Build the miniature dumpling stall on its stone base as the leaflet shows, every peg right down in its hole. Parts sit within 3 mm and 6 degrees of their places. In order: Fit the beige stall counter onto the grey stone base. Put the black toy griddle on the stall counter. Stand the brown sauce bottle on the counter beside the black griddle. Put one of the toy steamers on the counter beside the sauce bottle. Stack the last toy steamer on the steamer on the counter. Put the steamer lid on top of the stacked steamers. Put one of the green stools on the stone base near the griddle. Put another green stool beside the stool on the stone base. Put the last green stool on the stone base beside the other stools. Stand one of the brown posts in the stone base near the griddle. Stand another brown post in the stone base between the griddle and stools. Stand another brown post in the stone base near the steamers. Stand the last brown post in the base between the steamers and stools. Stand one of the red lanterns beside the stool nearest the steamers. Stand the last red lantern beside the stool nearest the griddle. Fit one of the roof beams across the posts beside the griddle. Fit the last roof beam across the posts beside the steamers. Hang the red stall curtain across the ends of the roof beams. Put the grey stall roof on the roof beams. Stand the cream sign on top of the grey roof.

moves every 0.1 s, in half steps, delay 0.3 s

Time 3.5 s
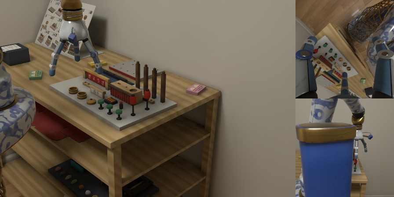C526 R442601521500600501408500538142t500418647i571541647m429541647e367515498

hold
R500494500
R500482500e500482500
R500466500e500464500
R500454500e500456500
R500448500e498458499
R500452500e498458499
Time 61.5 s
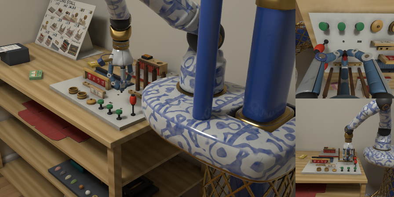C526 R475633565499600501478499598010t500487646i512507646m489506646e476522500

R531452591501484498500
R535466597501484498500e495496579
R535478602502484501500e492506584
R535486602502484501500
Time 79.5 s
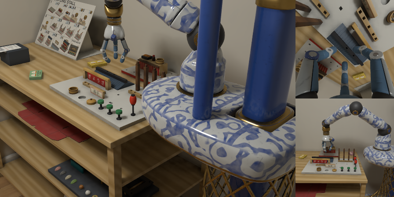C526 R462630621500600500412500548047t500468647i528516646m472516646e474532549

R413526450e476528465
R415530451502500501500e476532469
R419536451e477536475
R427542455e481538481
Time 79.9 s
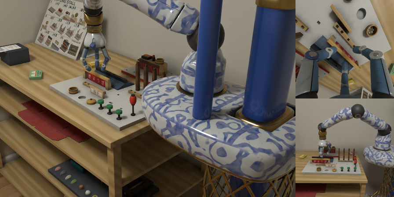C526 R443635609500600500412500548047t500468647i528516646m472516646e468537541

R438544463e481542488
R462540478e487534495
R486532493e493522501
R498516499
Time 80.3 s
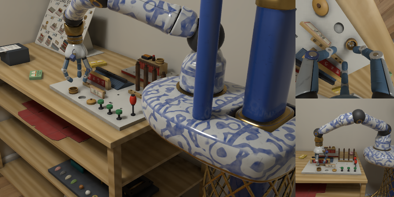C526 R426643599500600500412500548047t500468647i528516646m472516646e463545535

R500504500
hold
hold
hold
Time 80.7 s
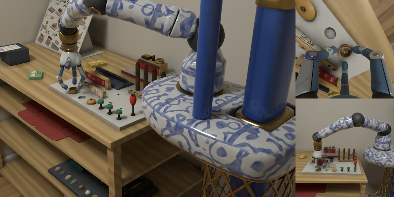C526 R422649597500600500412500548047t500468647i528516646m472516646e461551535

hold
R500504500499500502500
R499508502
R499514502
R500520500
R500518500
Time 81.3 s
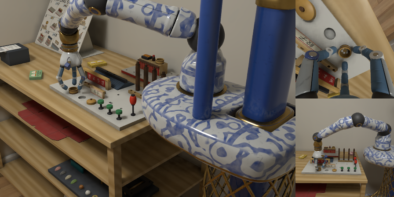C526 R422650597499600500412499548047t500468647i528516646m472516646e461551535

R500512500
hold
hold
hold
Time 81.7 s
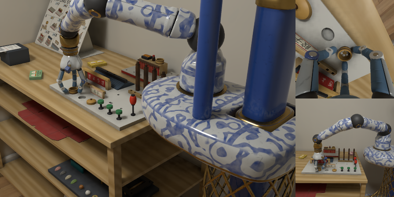C526 R422653598499600500412499548047t500468647i528516646m472516646e461553536

Rt500505500i496498500m504498500
hold
Rt500505500m504498500
Rt500505500i496498500m504498500
Rt500505500i496498500m504498500
Rt500505500i496498500m504498500
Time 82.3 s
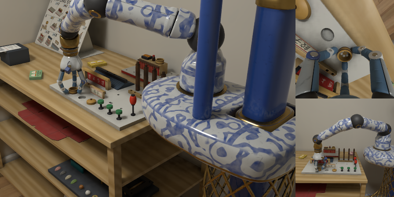C526 R422654598499600500412499548041t500472647i525515646m475515646e461553536

R500500500t500502499i498499499m502499499
Rt500505497i494496497m506496497
Rt500508496i491494495m510494495
Ri491494496m509494496
hold
Ri492495497
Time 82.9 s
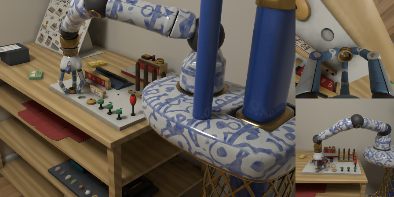C526 R422654597499600500412499548034t500476647i522513646m478513646e461553536

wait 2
R500490500
R500478500
R502464501
R505450503
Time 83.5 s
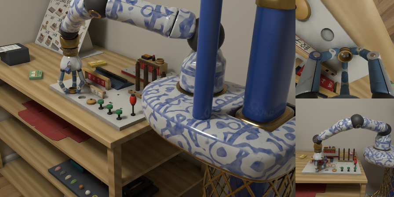C526 R422654597499600500412499548033t500477646i522513646m478513646e461553536

R523434512
R543430525e517454498
R565448539
R583470548
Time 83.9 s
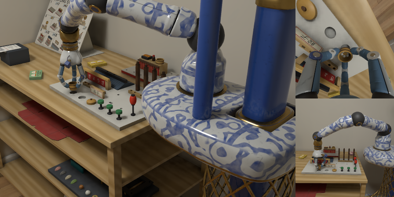C526 R423645598499600500412499547033t500477646i522512646m478513646e463545535

R592484553
R594488554e521480533
R592490553e521484533
R589490554e523484537
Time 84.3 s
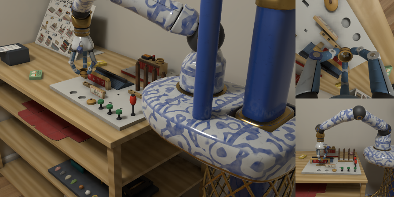C526 R439635607498600500412498548033t500477646i522513646m478513646e468537540

R591490554e526486541
R592490553e527488543
R592488553e529490544
R592490553e530494545
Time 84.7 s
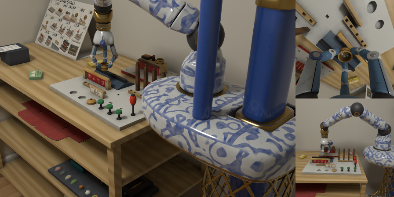C526 R456633617498600500412499548033t500477646i522513646m478513646e472534546

R592492553e533496544
R592490553e536498548
R592488553503500499500e538500549
R592490553e538504547
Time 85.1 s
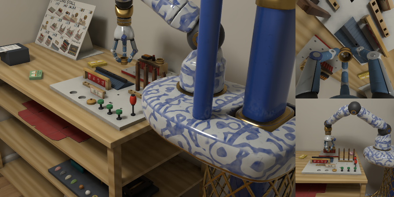C526 R479630631499600500412499548033t500477646i522513646m478513646e480532559

R590492552i491496497e541508551
R587494550500500500500e543512552
R573504542
R555514533
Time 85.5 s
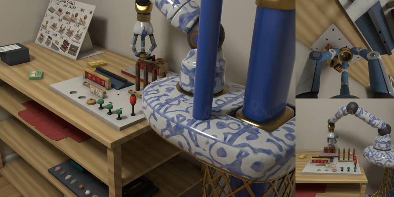C526 R497628641499600501412499547033t500477646i522513646m478513646e487532567

R531520518
R512522506
R502514501
hold
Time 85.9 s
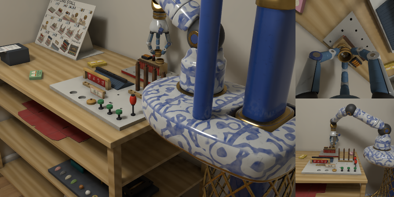C526 R513629650499600501412499547033t500477646i522513646m478513646e495535577

R500500500
hold
hold
hold
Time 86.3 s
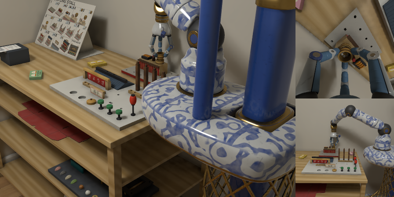C526 R514633651499600501412499547033t500477646i522513646m478513646e496537579

R497502501
R497506501
R500510500
R500510500
R500510500
R500510500
R500508500
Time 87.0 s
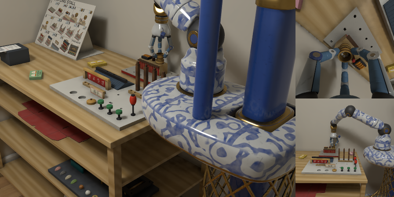C526 R514634652499600501412499547033t500477646i522513646m478513646e496538579

hold
hold
Rt500503499i496497499m505497499
R500500500t500500501i499500500m501500500
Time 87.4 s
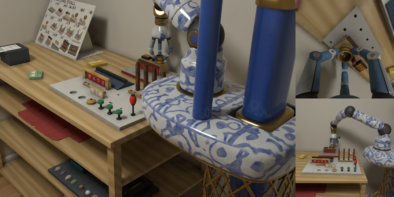C526 R514636652499600501412499547034t500476647i522513646m478513646e496538580

Rt500499500i501501500m499500500
R500500500t500499500i501501500m499501500
R500494500t500498499i502501499m498501499
R500486500t500497500i502501500m498501500
R497470496t500494500i504502500m496502500
R492452489e492476480
R475440471500498500500e482462461
R455436452e475452444
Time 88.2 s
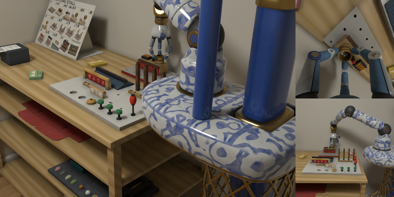C526 R514635652499600501412499547039t500474646i524514646m476514646e496538579

R441448435500496500500t500499500e470452432
R433466425498496499500
R429482420498496499500
R427492419498494499500
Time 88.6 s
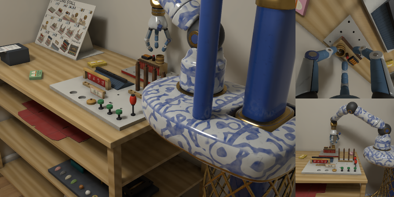C526 R509622646499600502412498547046t500469647i527516646m473516646e493529571

R427500419498494499500e472480429
R427506419498494499500e471486431
R427510419498494499500e478488434
R427512419e482490436
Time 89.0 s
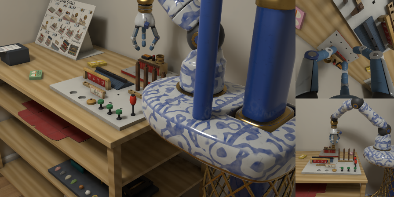C526 R493617629499600502410498543047t500468647i527516646m473516646e487520554

R429514420497496501500e482494439
R428516422497494501500e483498442
R428520422498494499500e485504442
R430526423498494499500e485508447
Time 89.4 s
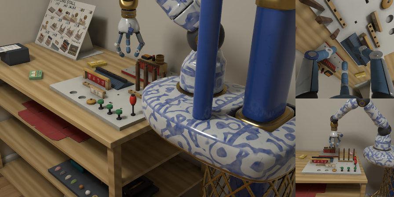C526 R476620609499600502408499540047t500468647i527516646m473516646e481517535

R432532424500494500500e483512450
R433538425500494500500e481516454
R438550429e477526463
R444562439499496502500e472534472
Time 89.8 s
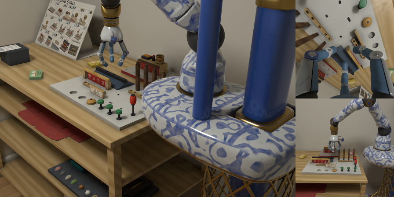C526 R460625591500600501407499536047t500468647i527516646m473516646e477519523

R457572453e470540484
R470576466e472542497
R486562484e478534507
R496540495
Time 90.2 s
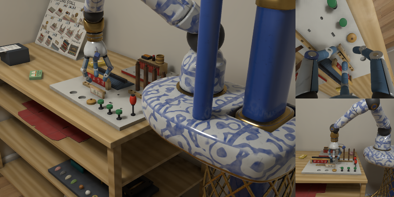C526 R447637577500600501405500532047t500468647i527516646m473516646e471526516

R500520500
hold
hold
hold
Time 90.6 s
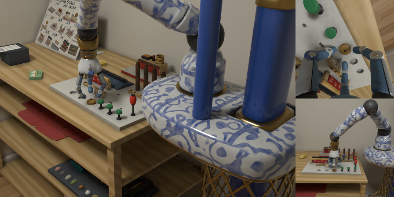C526 R444649573500600501405500532047t500468647i527516646m473516646e467532517

hold
R500504500
R497510501498498499500
R497516501
R500520500500500500500
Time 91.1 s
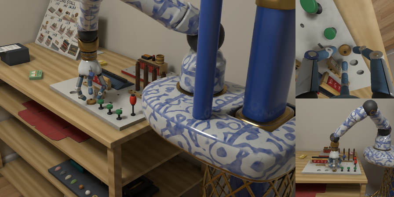C526 R444649573499600501405499532047t500468647i527516646m473516646e467531517

R502518501
R500514500
hold
hold
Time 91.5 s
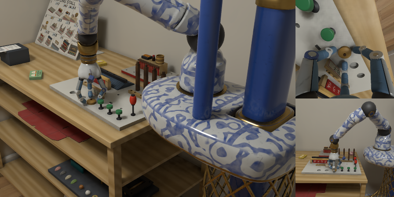C526 R444653573500600500405500532047t500468647i527516646m473516646e466534519

hold
Rt500505500i497498500m503498500
hold
Rt500505500m504498500
Rt500505500i497498500m504498500
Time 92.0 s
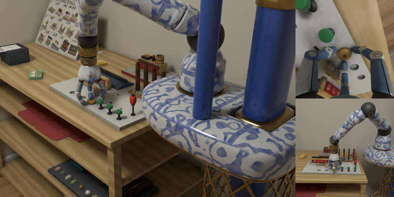C526 R444654573500600500405500532047t500468647i527516646m473516646e466535519

Rt500505500i497498500
Rt500505500i497498500m503498500
Rt500499500i497498500m499500500
Rt500503499i498498499m503498499
